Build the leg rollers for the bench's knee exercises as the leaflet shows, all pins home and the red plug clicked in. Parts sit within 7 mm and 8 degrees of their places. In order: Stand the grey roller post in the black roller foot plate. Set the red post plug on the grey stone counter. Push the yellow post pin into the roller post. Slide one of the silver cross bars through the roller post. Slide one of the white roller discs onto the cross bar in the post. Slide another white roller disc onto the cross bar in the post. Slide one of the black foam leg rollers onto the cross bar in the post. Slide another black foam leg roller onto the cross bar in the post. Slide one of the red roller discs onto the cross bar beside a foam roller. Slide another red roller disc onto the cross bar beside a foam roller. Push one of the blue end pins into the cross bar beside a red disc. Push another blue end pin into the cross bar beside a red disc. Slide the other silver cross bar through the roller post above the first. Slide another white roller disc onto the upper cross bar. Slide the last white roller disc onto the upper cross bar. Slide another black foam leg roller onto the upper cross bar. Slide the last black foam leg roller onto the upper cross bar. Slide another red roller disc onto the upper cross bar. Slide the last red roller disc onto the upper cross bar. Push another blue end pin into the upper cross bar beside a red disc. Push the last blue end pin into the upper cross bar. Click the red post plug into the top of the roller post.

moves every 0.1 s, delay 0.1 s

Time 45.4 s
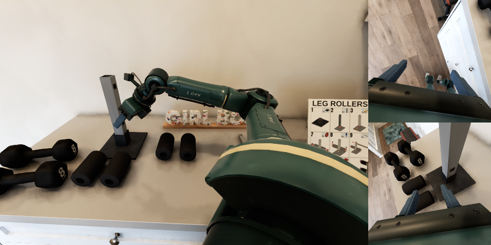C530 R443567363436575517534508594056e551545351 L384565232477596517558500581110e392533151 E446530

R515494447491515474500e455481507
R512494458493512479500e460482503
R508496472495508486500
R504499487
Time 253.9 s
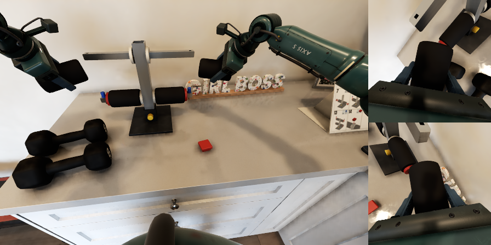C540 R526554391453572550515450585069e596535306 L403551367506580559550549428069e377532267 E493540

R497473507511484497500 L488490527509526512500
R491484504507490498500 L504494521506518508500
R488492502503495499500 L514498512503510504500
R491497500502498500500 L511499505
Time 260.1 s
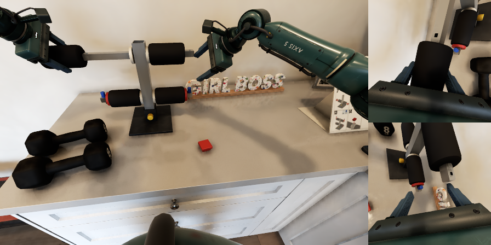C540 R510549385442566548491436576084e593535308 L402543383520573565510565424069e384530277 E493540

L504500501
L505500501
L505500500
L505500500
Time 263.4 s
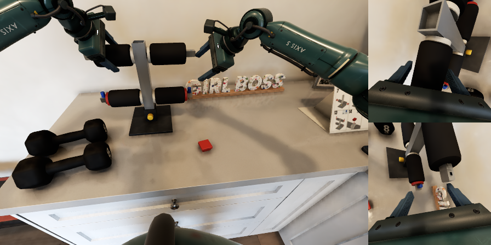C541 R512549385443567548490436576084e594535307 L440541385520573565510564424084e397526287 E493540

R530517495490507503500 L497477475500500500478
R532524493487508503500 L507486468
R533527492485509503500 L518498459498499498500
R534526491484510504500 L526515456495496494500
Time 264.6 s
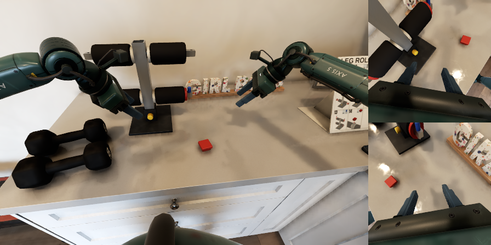C540 R552578376447581524529491595062e611542295 L463571346537583543555518419062e384536277 E493540

R516512496493504502500 L513532486490492489500
R508506498496502501500 L507516493495496494500
hold
L500500500
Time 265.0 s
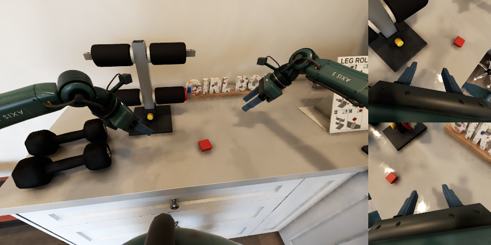C540 R557582374446582519534500594062e612544293 L468582341544582537564500424062e383543276 E493540

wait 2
R500500500
B500498497
B501494490
B503487479
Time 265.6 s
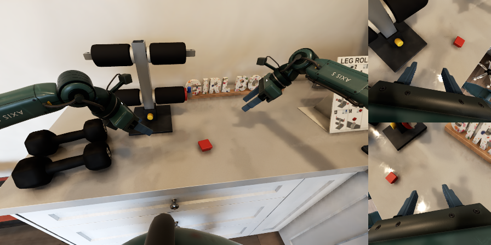C540 R557582374446582519534500594062e613544293 L468582341544582537564500423062e383543276 E493540

B504480468
B504473458
B504469450
B505466446
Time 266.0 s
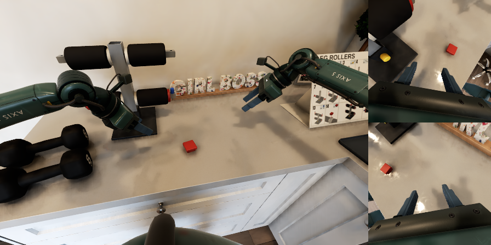C540 R557582374446582519534500594062e613544293 L468582341544582537564500423062e383543276 E493540

B505465444
B505465445
L500500500 B505467448
B505472455
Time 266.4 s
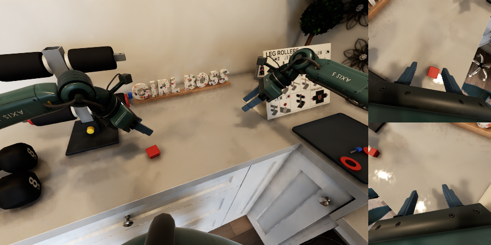C541 R557582374446582520534500594062e613544293 L468582341544582537564500423062e383543276 E493540

B504477462
B503482471
B502489481
B501495492
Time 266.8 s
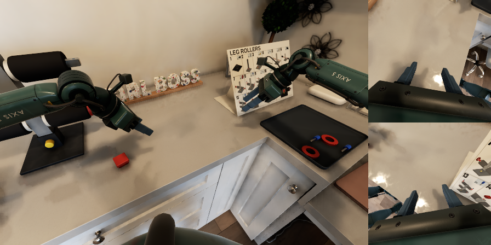C540 R557582374446582520534500594062e612544293 L468582341544582537564500423062e383543276 E493540

B503495491
B507489480
B512481464
B516474452
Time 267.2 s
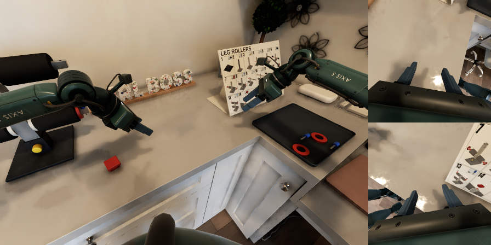C540 R557581374446582520534500594062e613544293 L468582341544582537564500423062e384543277 E493540

B519469443
B520466439
B520465438
B519466439
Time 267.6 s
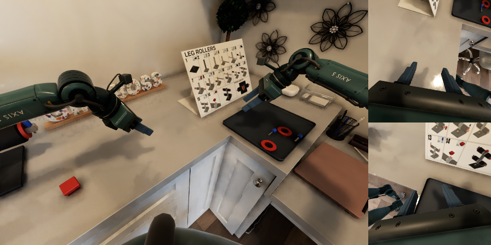C540 R557582374446582520534500594062e613544293 L468582341544582537564500423062e383543276 E493540

B518470445
B514476456
B511482468
L499500499500500500500 B506490481
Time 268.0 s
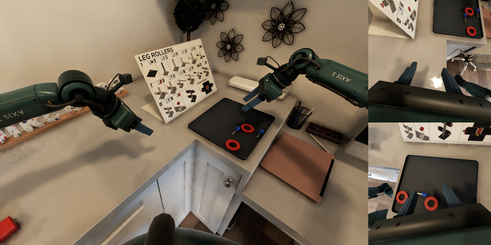C541 R557582374446582519534500594062e612544293 L468582341544582537564500423062e383543276 E493540

hold
hold
L498499499
hold
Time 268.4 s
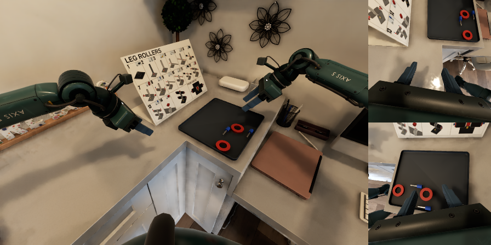C540 R557582374446582519534500594062e613544293 L468582341544582537564500423062e383543277 E493540

hold
hold
hold
R499504498 L517504501
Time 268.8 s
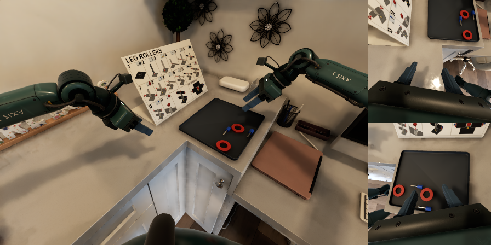C540 R557582374446582519534500594062e613544293 L468582341544582537564500423062e383543277 E493540

R498507496 L536507502
R499511495 L552511503
R499512494 L559512504
R497513492500499500500 L563513503
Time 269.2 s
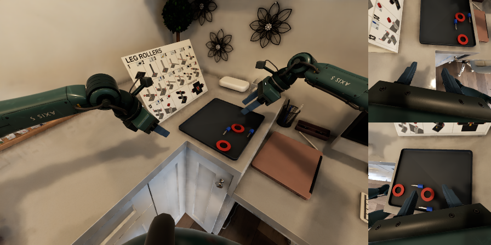C540 R556585373446582520534500594062e613545292 L484585342544582537564500423062e391545285 E493540

R497514492 L564513503e552502531
R497514492 L564513504501499500500
R497514493 L563512504
R498512494 L562512504
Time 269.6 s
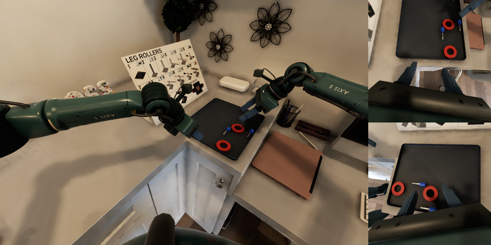C540 R555591369446582519533500594062e615547290 L511591344543582537565500424062e413546298 E493540

R498509494 L558512504
R498507495 L549510503
R498506497 L536507502
L519503501
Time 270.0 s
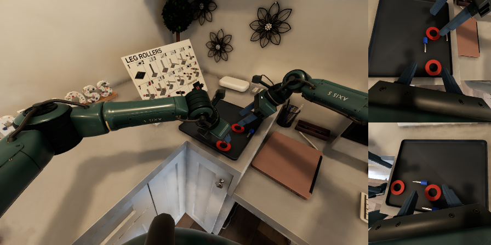C540 R554595367446582519533500594062e616548288 L535596345543582537565500424062e439550303 E493540

L506501501
hold
hold
hold
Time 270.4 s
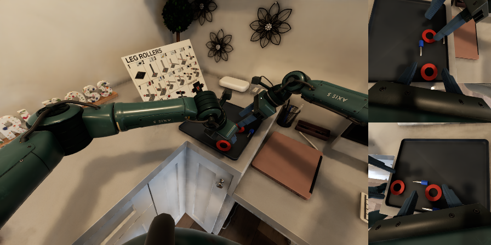C540 R554595367446582519533500594062e616548288 L537596345543582538565500424062e441550303 E493540

hold
R498510502 L502511498
R497521505501499499500 L505521497500499500500
R498525504 L505525498
R499521502 L502521500
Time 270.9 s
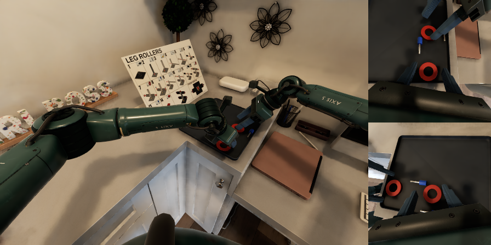C540 R553601368446582519532499595062e615550289 L538602344543582538565500424062e442552303 E493540

R500517500 L500516500
R500513500 L500512500
R500507500 L500506500
R500502500 L500502500
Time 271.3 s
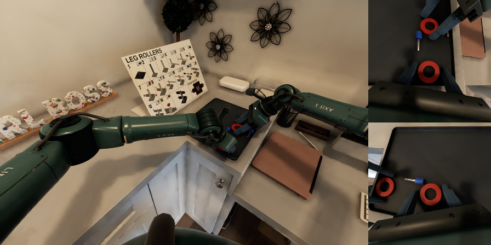C540 R553607368446582519533499595062e614553290 L539608345543582538566500425062e443556302 E493540

hold
R500500500500500500460 L500501500499500501460
R500500500500500500460 L500501500499500501460
R500500500500500500460 L500501500500500500460
R500500500500500500460 L499501501501500500460
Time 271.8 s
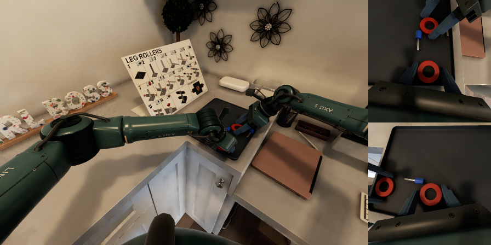C540 R553607368446582519533499595053e614553290 L539608344543582537565500424053e443556302 E493540

R500500500500500500490 L499501500500500500490
R500500500500500500490 L499501500500500501490
R501500500500500500490 L500501500500500501490
hold
R500500501
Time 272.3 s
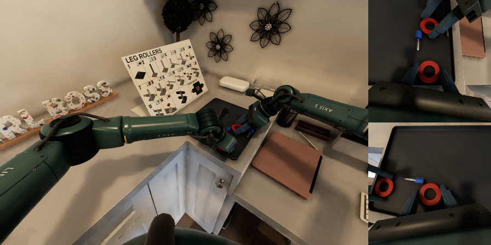C540 R553607368446582519532499595052e614553290 L539608344543582537565500424052e443556302 E493540

hold
hold
hold
R500490500 L499486500500500500500
R500479500499501501500 L497471501499499499500
